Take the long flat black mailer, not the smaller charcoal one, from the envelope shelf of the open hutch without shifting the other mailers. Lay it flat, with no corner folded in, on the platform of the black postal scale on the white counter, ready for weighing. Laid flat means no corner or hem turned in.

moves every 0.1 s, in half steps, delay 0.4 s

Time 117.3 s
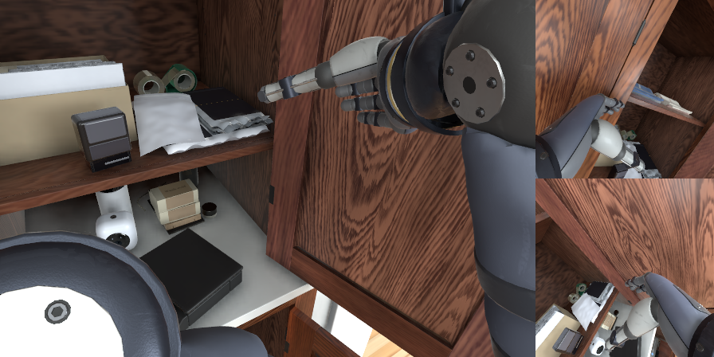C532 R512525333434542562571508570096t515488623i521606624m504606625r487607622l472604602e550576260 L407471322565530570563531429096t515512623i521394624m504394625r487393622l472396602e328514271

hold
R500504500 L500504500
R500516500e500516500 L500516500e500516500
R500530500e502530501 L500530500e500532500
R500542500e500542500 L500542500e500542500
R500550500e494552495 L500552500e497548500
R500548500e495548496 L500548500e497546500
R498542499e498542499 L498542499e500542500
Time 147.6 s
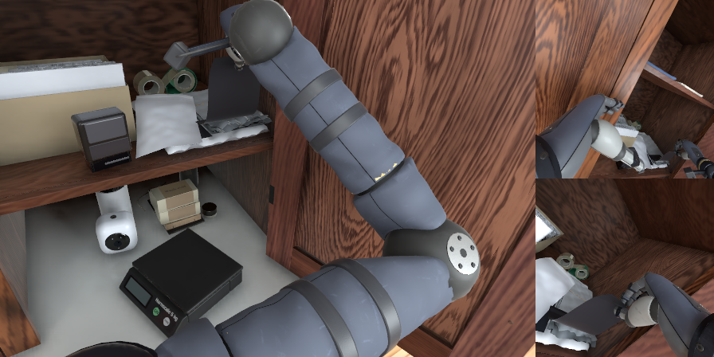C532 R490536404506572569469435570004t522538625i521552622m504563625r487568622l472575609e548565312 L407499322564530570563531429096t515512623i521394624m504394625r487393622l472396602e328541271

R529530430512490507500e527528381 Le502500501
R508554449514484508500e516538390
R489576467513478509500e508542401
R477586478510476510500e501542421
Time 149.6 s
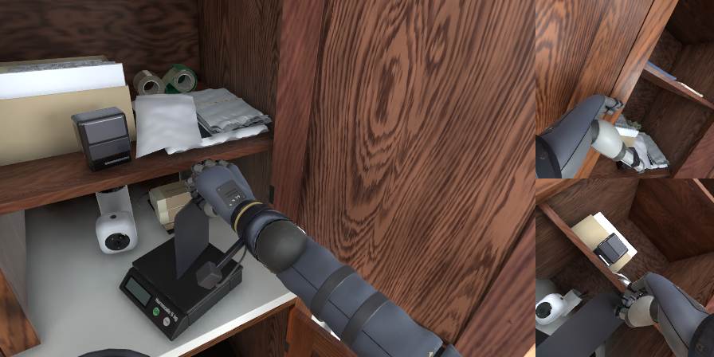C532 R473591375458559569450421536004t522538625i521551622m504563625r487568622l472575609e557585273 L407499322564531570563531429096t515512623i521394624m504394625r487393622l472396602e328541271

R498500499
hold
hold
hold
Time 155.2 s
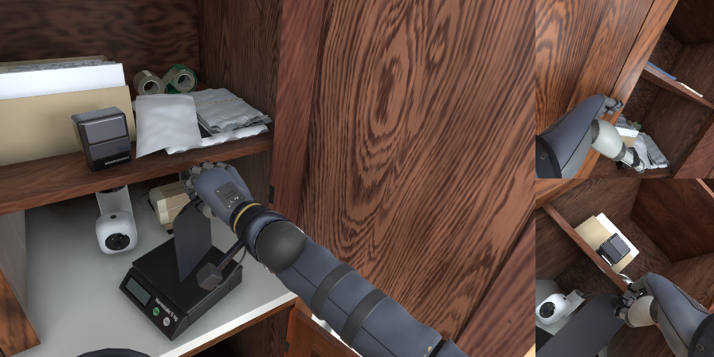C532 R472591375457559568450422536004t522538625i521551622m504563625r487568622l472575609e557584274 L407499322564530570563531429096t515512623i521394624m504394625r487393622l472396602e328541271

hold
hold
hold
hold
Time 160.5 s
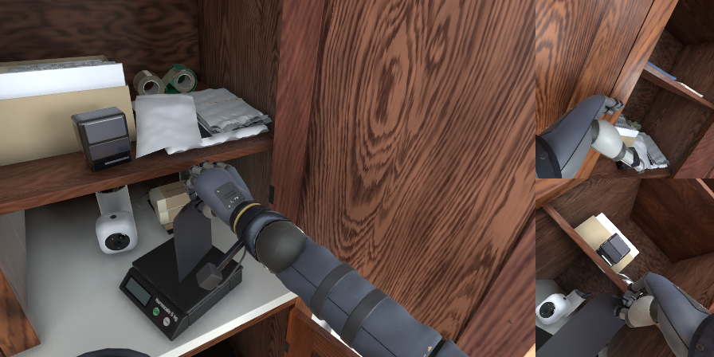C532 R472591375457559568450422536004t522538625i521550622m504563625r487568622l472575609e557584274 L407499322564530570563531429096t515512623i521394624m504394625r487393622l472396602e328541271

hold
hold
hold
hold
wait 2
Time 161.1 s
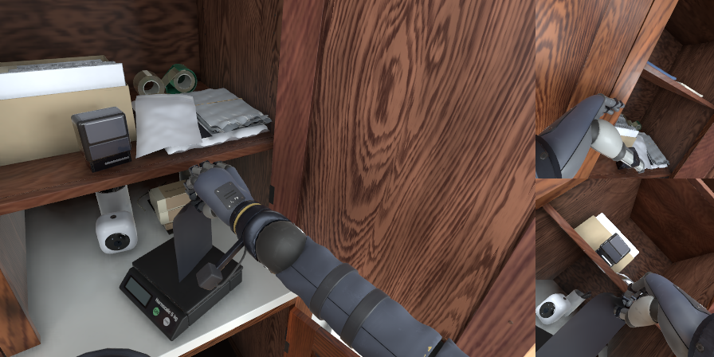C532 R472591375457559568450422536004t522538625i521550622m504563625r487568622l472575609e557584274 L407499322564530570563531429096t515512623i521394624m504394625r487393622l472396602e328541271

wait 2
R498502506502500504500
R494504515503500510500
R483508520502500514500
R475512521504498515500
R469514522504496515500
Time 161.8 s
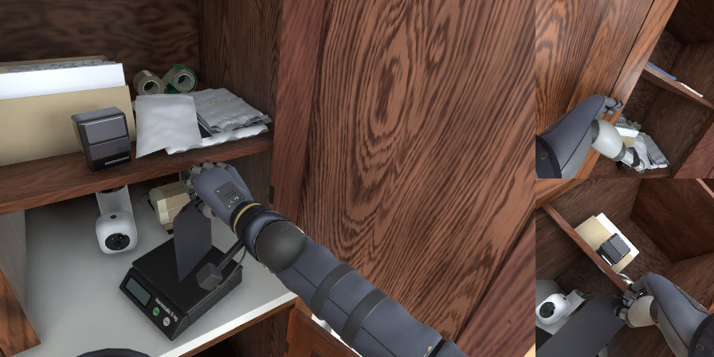C532 R472592375457559568450421536004t522538625i521550622m504563625r487568622l472575609e557584274 L407499322564530570563531429096t515512623i521394624m504394625r487393622l472396602e328541271

R466516522505496514500
R467514521505496511500
R471512516503496510500
R475516517499496504500m500502501r500505501
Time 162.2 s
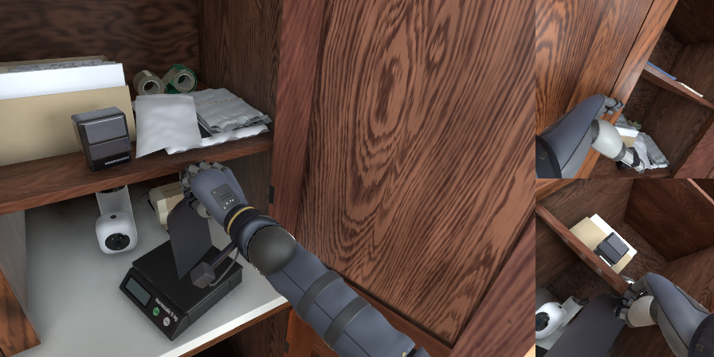C532 R467594380449551569459415533004t522538625i521550622m504563625r487568622l472575609e553598280 L407499322564531570563531429096t515512623i521394624m504394625r487393622l472396602e328541271

R484514515m501504501
R493514510498496499500m501504501r500505501
R504514501r500505501
R520514490495500494500m500503500r500505501
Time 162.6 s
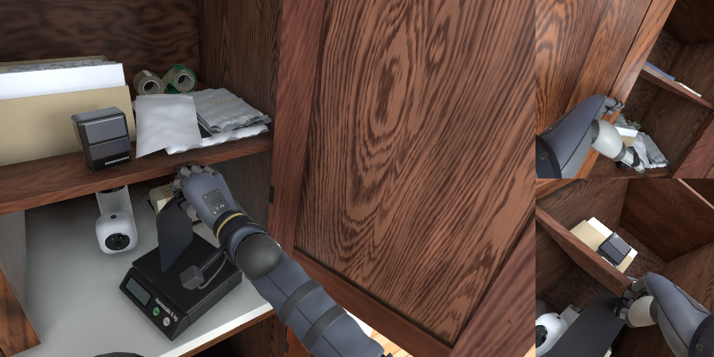C532 R462596383444545569465411530003t522538625i521550622m504560625r488563620l472575609e548607284 L408498321564531570563532429096t515512623i521394624m504394625r487393622l472396602e328541271

R538516476493502492500m499501500r500504501
R549516467493502492500m499500500r500501500
R553520465494502491500m499499500r500499500 L504498495
R552536466494502491500
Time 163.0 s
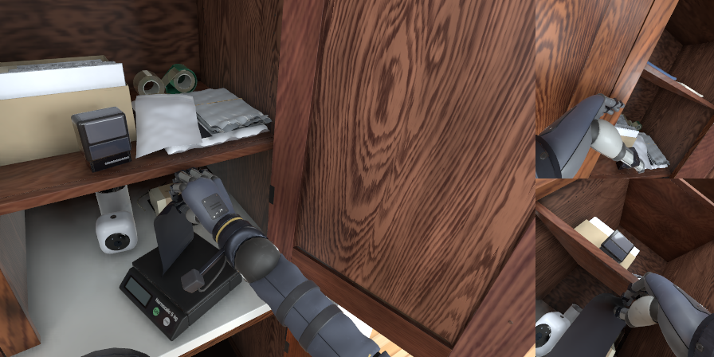C532 R463600383444547568464412531005t522538625i521550622m505564626r488568621l472575609e549605282 L406499322564530570563531429096t515512623i521394624m504394625r487393622l472396602e328541271

R548552468496502492500m500499500
R543566472496502492500
R542576473493502492500
R539580474493502492500
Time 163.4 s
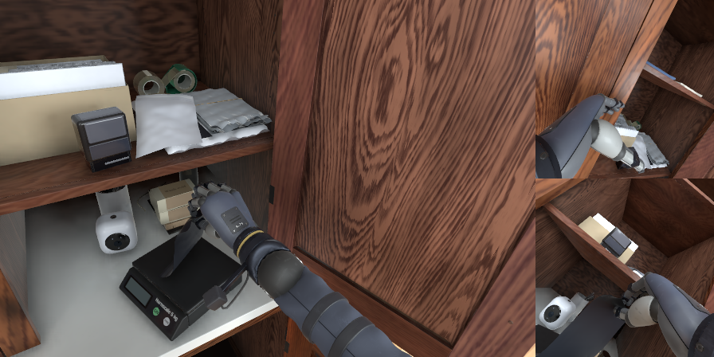C532 R474606375448553567459416535005t522538625i521550622m504564625r488569622l472575609e555593271 L407498321565530570563532429096t515512623i521394624m504394625r487393622l472396602e328541271

R538578476496500492500
R534572478498502493500
R529562481498504493500 L500500500
R519546487496502495500
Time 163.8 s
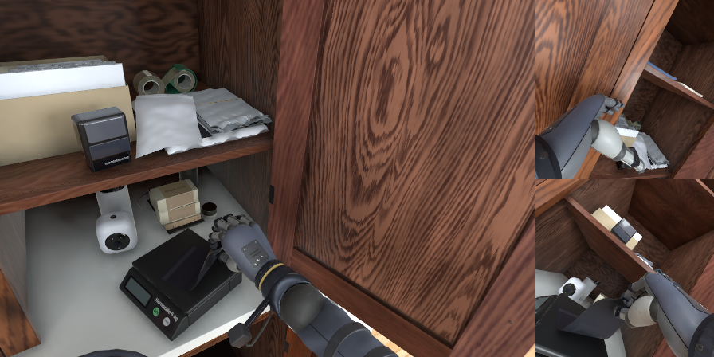C532 R484622369452559565455420539004t522538625i521550622m504564625r488569622l472575609e556590264 L407499322565530570563531429096t515512623i521394624m504394625r487393622l472396602e328541271

R511532491498500496500
R505518496
R501506498498500499500
R500500500
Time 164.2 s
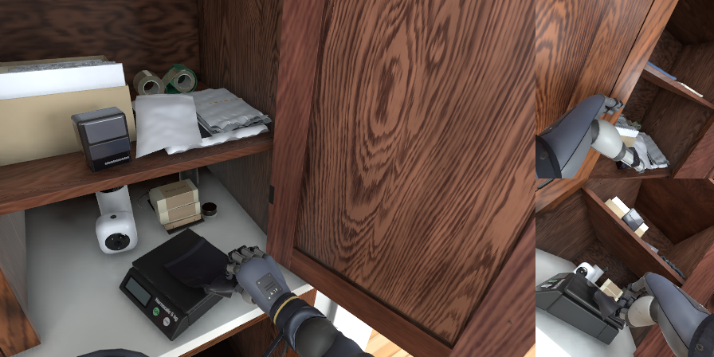C532 R490634365456561565452422541004t522538625i521550622m504564625r488569622l472575609e555591261 L407499322564530570563531429096t515512623i521394624m504394625r487393622l472396602e328541271

hold
hold
hold
hold
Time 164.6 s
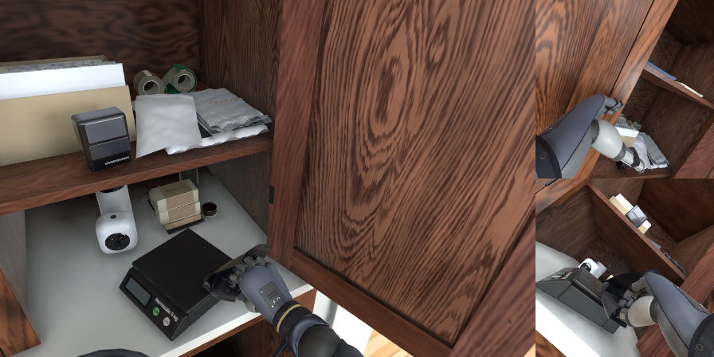C532 R491638364457563565451423542004t522538625i521550622m504564625r488569622l472575609e555591261 L407499322564531570563531429096t515512623i521394624m504394625r487393622l472396602e328541271

hold
hold
R499478502496500495500
R495458504491498491500
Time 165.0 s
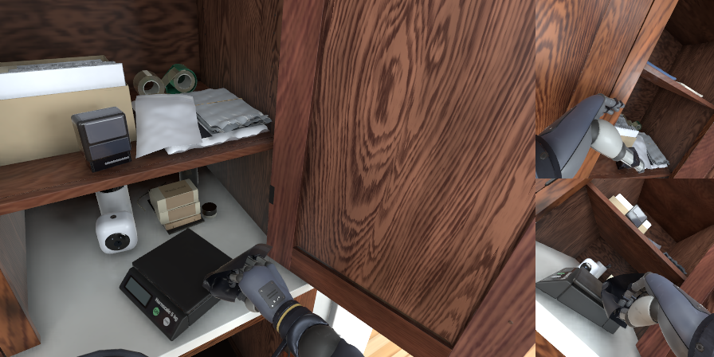C532 R491638364457563565451423542004t522538625i521550622m504564625r488569622l472575609e555591261 L407499322564530570563531429096t515512623i521394624m504394625r487393622l472396602e328541271

R490450507488498486500
R487454511485498484500
R485464511483498483500
R481476513483496483500
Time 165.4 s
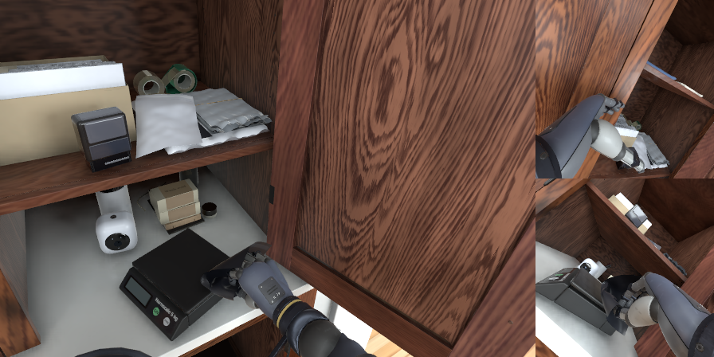C532 R490633365458566562448426544004t522538625i521550622m504564625r488569622l472575609e556586262 L407499322564530570563531429096t515512623i521394624m504394625r487393622l472396602e328541271

R481482513484496481500
R481484513484496481500
R481484513483498483500
R481484513485498484500
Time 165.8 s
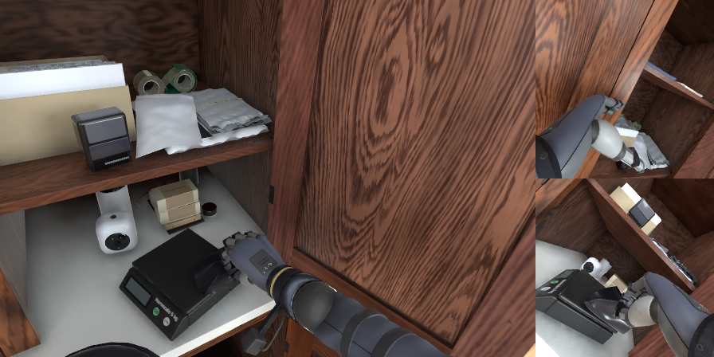C532 R487626367467578552438440551004t522538625i521550622m504564625r488569622l472575609e559571270 L407499322564530570563531429096t515512623i521394624m504394625r487393622l472396602e328541271

R483486513488498486500
R486490509488498489500
R492494504
hold
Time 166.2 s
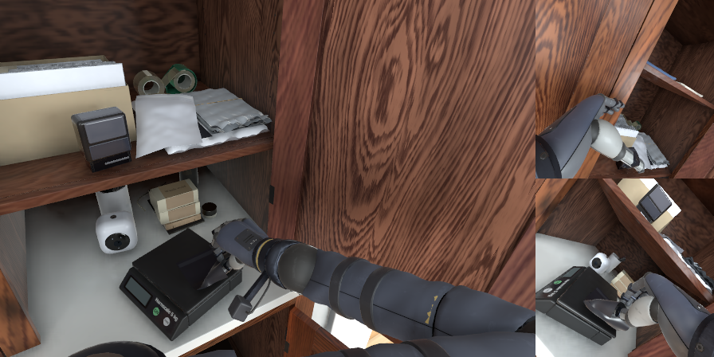C532 R484623369477588541430456556004t522538625i521551622m504564625r488569622l472575609e557555282 L407499322564530570563531429096t515512623i521394624m504394625r487393622l472396602e328541271

hold
hold
hold
hold
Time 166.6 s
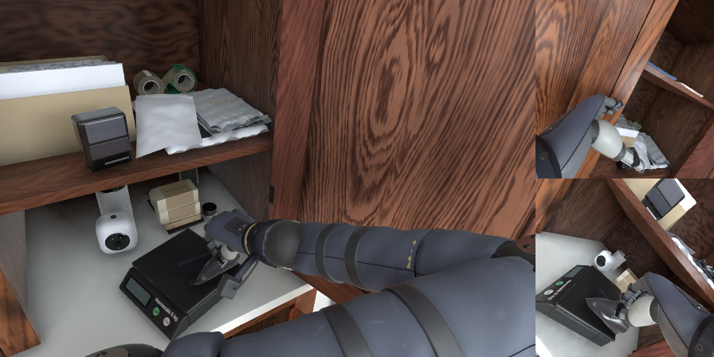C532 R482622371481591536428462558004t522538625i521551622m504564625r488569622l472575609e555548288 L407499322564530570563531429096t515512623i521394624m504394625r487393622l472396602e328541271

hold
hold
hold
hold
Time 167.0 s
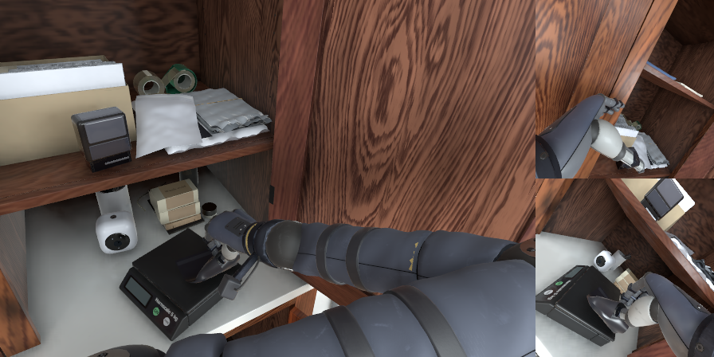C532 R482622370481591537428462558004t522538625i521551622m504564625r488569622l472575609e555548288 L407499322564530570563531429096t515512623i521394624m504394625r487393622l472396602e328541271

hold
hold
hold
hold
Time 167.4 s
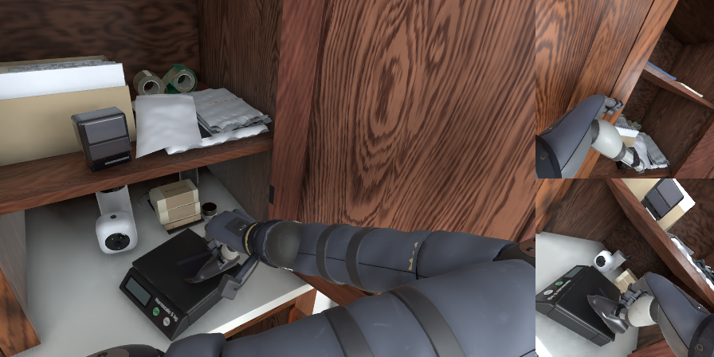C532 R482622370481591537428462558004t522538625i521551622m504564625r488569622l472575609e555548288 L407499322564530570563531429096t515512623i521394624m504394625r487393622l472396602e328541271

hold
hold
hold
hold
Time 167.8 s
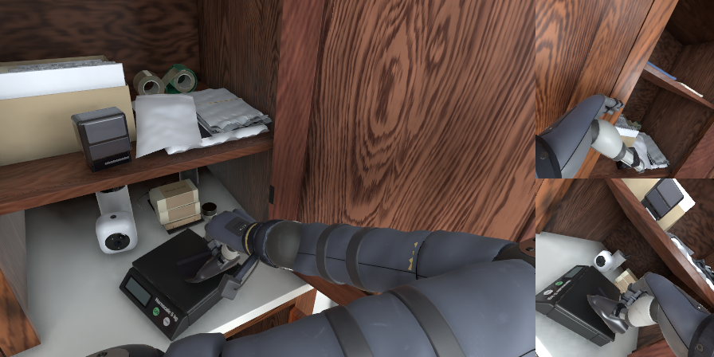C532 R482622370481591537428462558004t522538625i521550622m504564625r488569622l472575609e555548288 L407499322564530570563531429096t515512623i521394624m504394625r487393622l472396602e328541271

hold
hold
hold
hold
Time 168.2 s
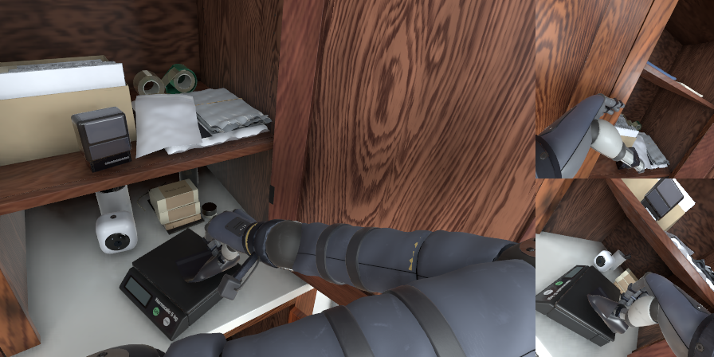C532 R482622370481591537428462558004t522538625i521550622m504564625r488569622l472575609e555548288 L407499322564530570563531429096t515512623i521394624m504394625r487393622l472396602e328541271

hold
hold
hold
hold
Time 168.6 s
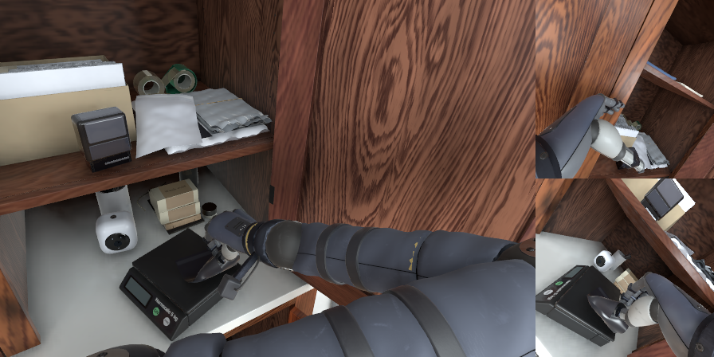C532 R482622370481591537428462558004t522538625i521550622m504564625r488569622l472575609e555548288 L407499322564530570563531429096t515512623i521394624m504394625r487393622l472396602e328541271

hold
hold
hold
hold
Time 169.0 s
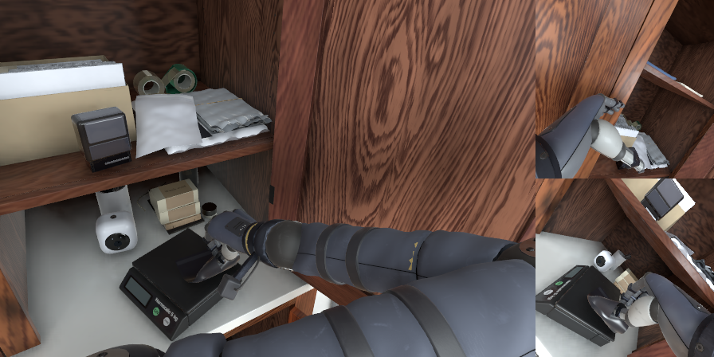C532 R482622370481591537428462558004t522538625i521550622m504564625r488569622l472575609e555548288 L407499322564530570563531429096t515512623i521394624m504394625r487393622l472396602e328541271

hold
hold
hold
hold
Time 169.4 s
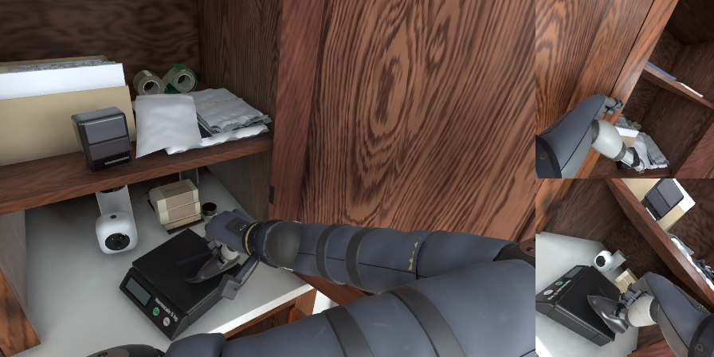C532 R482622370481591537428462558004t522538625i521550622m504564625r488569622l472575609e555548288 L407499322564530570563531429096t515512623i521394624m504394625r487393622l472396602e328541271

hold
hold
hold
hold
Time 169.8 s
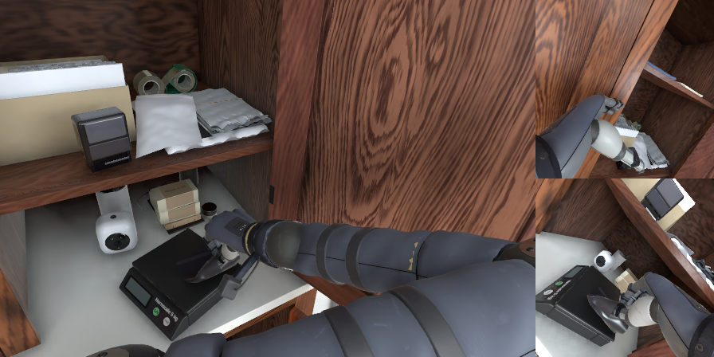C532 R482622370481591537428462558004t522538625i521550622m504564625r488569622l472575609e555548288 L407499322564530570563531429096t515512623i521394624m504394625r487393622l472396602e328541271

hold
hold
hold
hold
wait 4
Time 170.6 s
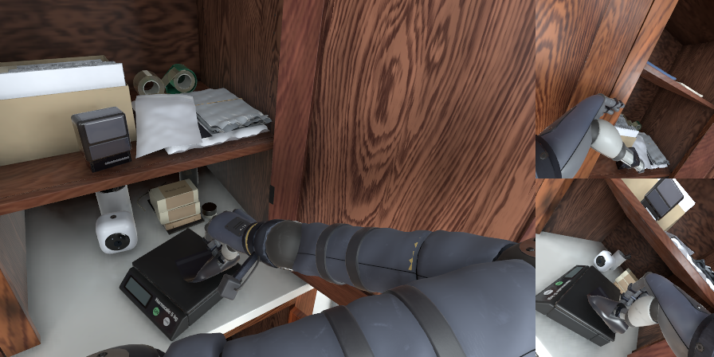C532 R482622370481591537428462558004t522538625i521550622m504564625r488569622l472575609e555548288 L407499322564530570563531429096t515512623i521394624m504394625r487393622l472396602e328541271

hold
hold
hold
hold
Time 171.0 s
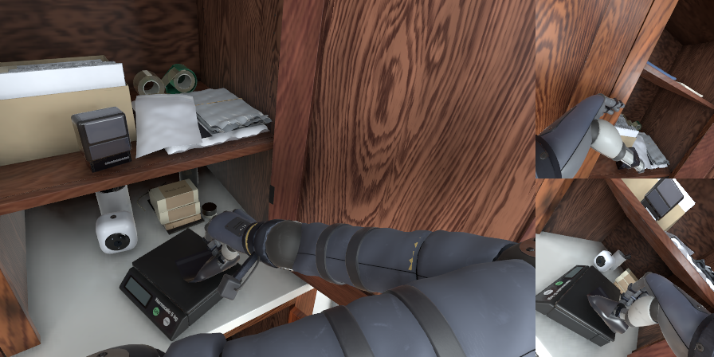C532 R482622370481591537428462558004t522538625i521550622m504564625r488569622l472575609e555548288 L407499322564530570563531429096t515512623i521394624m504394625r487393622l472396602e328541271

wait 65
R496480502506500505500
R491460506513500512500
R488450506517502517500
R486448505517502517500
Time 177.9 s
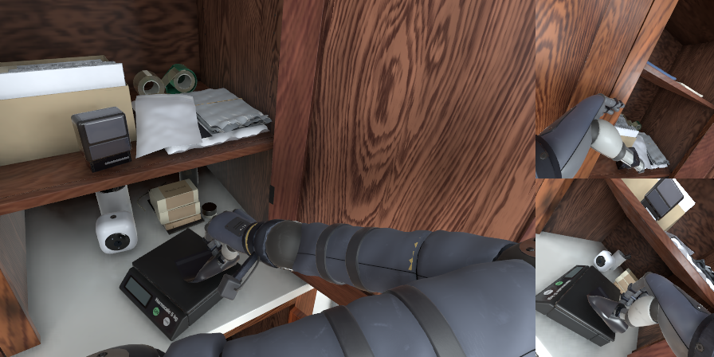C532 R482622370481591537428462558004t522538625i521550622m504564625r488569622l472575609e555548288 L407499322564530570563531429096t515512623i521394624m504394625r487393622l472396602e328541271

R485448507517502520500
R485450511517502520500
R482452511519502521500
R482456511519502521500i500495498
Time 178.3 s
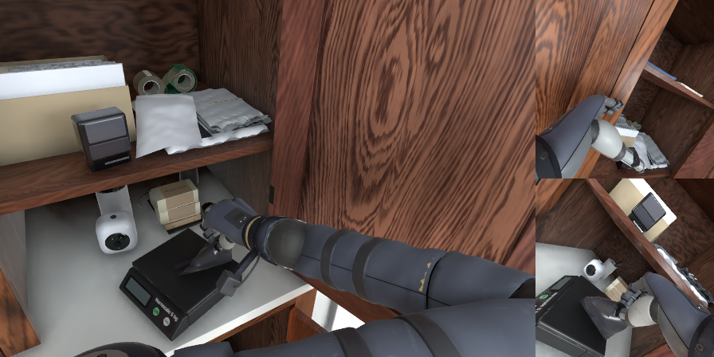C532 R480613372473585545432450554004t522538625i521550622m504564625r488569622l472575609e557553283 L407499322565530570563531429096t515512623i521394624m504394625r487393622l472396602e328541271

R479456512518502523500
R478460513518502523500
R475470517519500521500
R471482519517500520500
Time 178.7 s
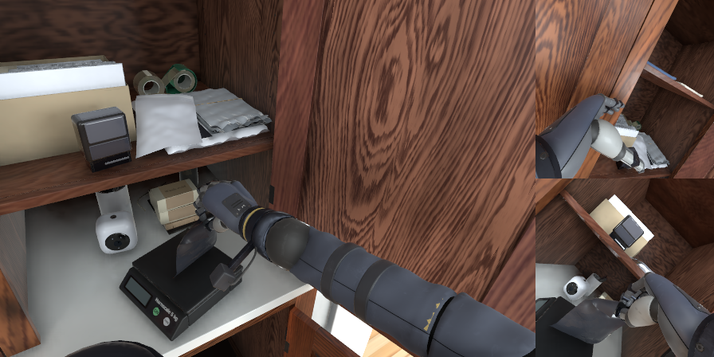C532 R476601375461573557442433547004t522538625i521550622m504564625r488569622l472575609e559566277 L407499322565531570563531429096t515512623i521394624m504394625r487393622l472396602e328541271

R473492517513498517500
R477500515508498513500
R487502508
R496500502502500501500
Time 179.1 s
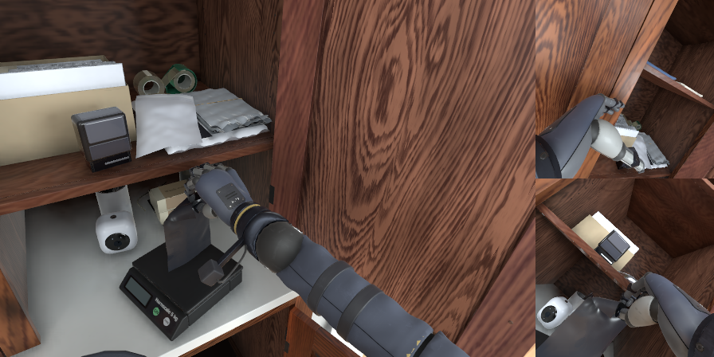C532 R469593379450555567457417536004t522537625i521550622m504564625r488569622l472575609e555591278 L407498322564531570563531429096t515512623i521394624m504394625r487393622l472396602e328541271

hold
hold
hold
hold
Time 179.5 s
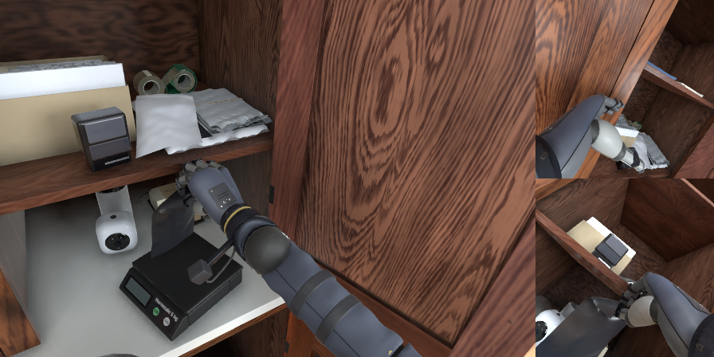C532 R466593381447550568461414532005t522537625i521550622m504564625r488569622l472575609e553598281 L407499322564531570563531429096t515512623i521394624m504394625r487393622l472396602e328541271

hold
hold
hold
hold
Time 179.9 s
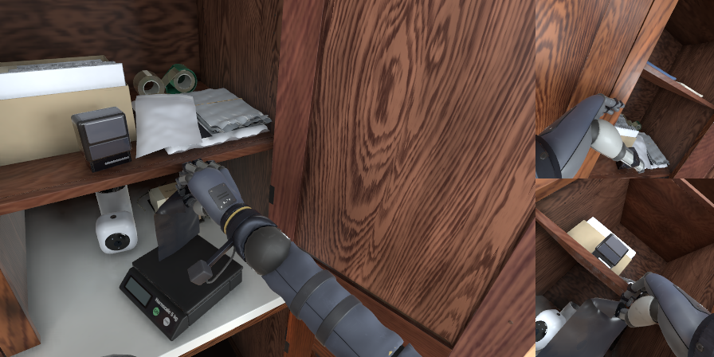C532 R466593381447550568461414532005t522537625i521550622m504564625r488569622l472575609e553598281 L407499322564530570563531429096t515512623i521394624m504394625r487393622l472396602e328541271

hold
hold
hold
hold
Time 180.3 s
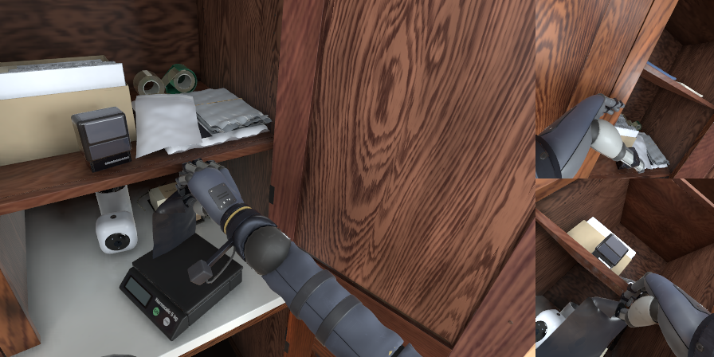C532 R466593381447550568461414532005t522537625i521550622m504564625r488569622l472575609e553598281 L407499322564530570563531429096t515512623i521394624m504394625r487393622l472396602e328541271

hold
hold
hold
hold
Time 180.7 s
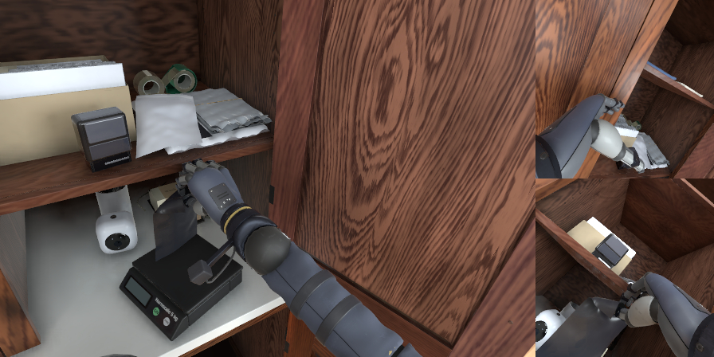C532 R466593381447550568461414532005t522537625i521550622m504564625r488569622l472575609e553598281 L407499322564530570563531429096t515512623i521394624m504394625r487393622l472396602e328541271

hold
hold
hold
hold
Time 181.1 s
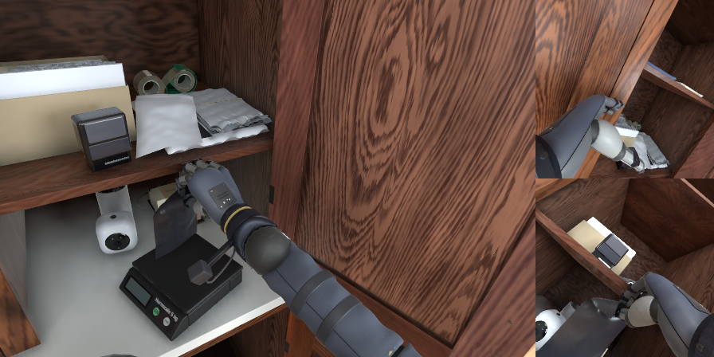C532 R466593381447550568461414532005t522537625i521550622m504564625r488569622l472575609e553598281 L407499322564530570563531429096t515512623i521394624m504394625r487393622l472396602e328541271

hold
hold
hold
hold
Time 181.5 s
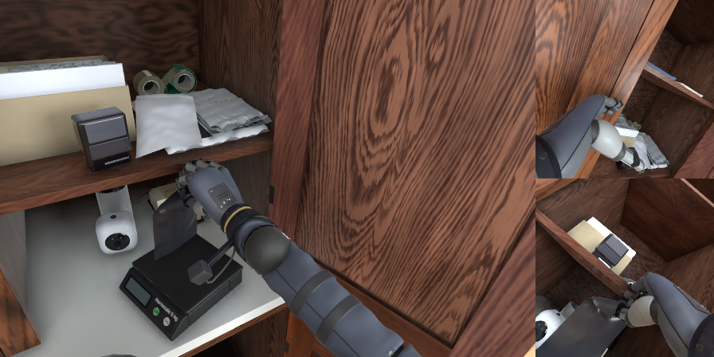C532 R466593381447550568461414532005t522537625i521550622m504564625r488569622l472575609e553598281 L407499322564530570563531429096t515512623i521394624m504394625r487393622l472396602e328541271

hold
hold
hold
hold
